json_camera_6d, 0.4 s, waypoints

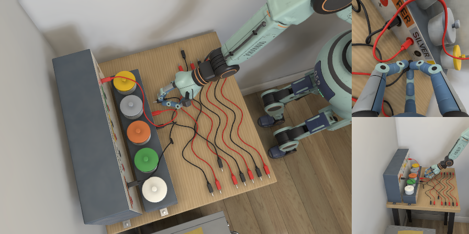R -44 -62 1061, -74 39 55, -52 -85 -10, 7, tips 0 -13 146, 6 3 143, -13 7 146. Camera 1026, -2 -33 -94
{"arm": {"position": [-0.044, -0.062, 1.061], "rotation": [-0.424, 0.361, -0.830, -0.523, -0.846, -0.101], "gripper": 0.007, "thumb": [0.000, -0.013, 0.146], "index": [0.006, 0.003, 0.143], "middle": [-0.013, 0.007, 0.146]}}

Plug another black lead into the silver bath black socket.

{"arm": {"position": [-0.053, -0.060, 1.058], "rotation": [-0.401, 0.375, -0.836, -0.550, -0.828, -0.107], "gripper": 0.000, "thumb": [0.000, -0.008, 0.144], "index": [0.006, 0.004, 0.144], "middle": [-0.009, 0.001, 0.144]}}
